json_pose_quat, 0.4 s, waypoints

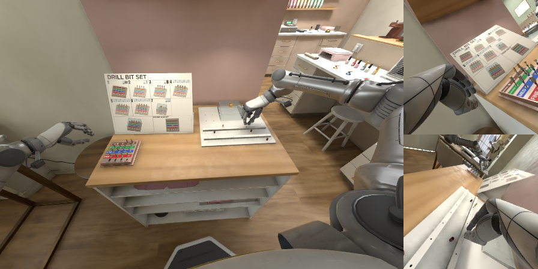R 611 -391 53, 1 7 -100, 18 98 7, 0, tips 17 42 134, 18 60 135, 7 48 75, -11 44 66. L 669 381 76, 47 -33 -82, -67 47 -57, 15, tips 16 -35 134, 24 -66 136, 6 -66 135, -11 -67 131. Base. Head -14 45. Camera 134 -20 518, 68 -17 -71, -24 -97 0
{"right": {"position": [0.611, -0.391, 0.053], "rotation": [0.004, 0.091, 0.995, 0.034], "gripper": 0.000, "thumb": [0.017, 0.042, 0.134], "index": [0.018, 0.060, 0.135], "middle": [0.007, 0.048, 0.075], "ring": [-0.011, 0.044, 0.066]}, "left": {"position": [0.669, 0.381, 0.076], "rotation": [0.138, -0.438, 0.847, -0.267], "gripper": 0.015, "thumb": [0.016, -0.035, 0.134], "index": [0.024, -0.066, 0.136], "middle": [0.006, -0.066, 0.135], "ring": [-0.011, -0.067, 0.131]}, "base": [0.000, 0.000, 0.000], "head": [-0.244, 0.785]}

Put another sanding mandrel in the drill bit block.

{"right": {"position": [0.610, -0.389, 0.086], "thumb": [0.018, 0.048, 0.133], "index": [0.018, 0.056, 0.134], "middle": [0.007, 0.047, 0.074], "ring": [-0.011, 0.044, 0.067]}, "left": {"gripper": 0.014, "thumb": [0.016, -0.035, 0.135], "middle": [0.006, -0.066, 0.136], "ring": [-0.011, -0.068, 0.131]}, "head": [-0.242, 0.784]}
